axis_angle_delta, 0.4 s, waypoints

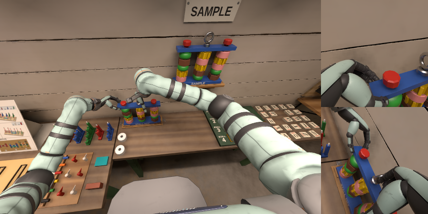R 478 50 226, -12 -6 -99, 90 41 -13, 59, tips 13 -10 103, 9 87 104, 5 36 62. L 536 185 179, 0 -70 -72, -100 0 0, 31, tips 13 -17 104, 18 -61 105, 3 -61 105. Base. Head -6 46. Camera 90 -8 634, 67 -7 -74, -10 -99 0

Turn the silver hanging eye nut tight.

right position: 1.4 1.7 -0.1; rotation: -0.25 0.59 0.77 0.3; gripper: 5.9; thumb: 0.1 0.0 0.0; index: 0.5 0.0 0.1; middle: 0.0 0.0 0.0
left position: 0.0 0.0 0.0; rotation: -0.93 0.10 -0.36 0.1; gripper: 1.6; thumb: 0.1 -1.4 -0.3; index: 0.0 0.8 -0.2; middle: 0.0 0.4 -0.1
